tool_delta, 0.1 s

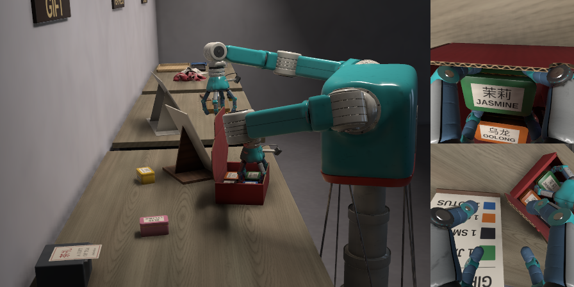R 5 416 2023, 5 100 -8, -23 -6 -97, 81, tips 0 -48 123, 47 0 123, 0 47 123, -47 0 123. L 114 631 1882, 2 99 14, 58 10 -81, 69, tips 0 40 123, 42 0 123, 0 -42 123, -43 0 123. Base. Camera 665, -1 26 97, 100 3 0

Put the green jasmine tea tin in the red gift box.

R504511510499500495501t500500500i500500500m500500500r500500500 L500500500500500500503t500503500i503500500m500498500r497500500
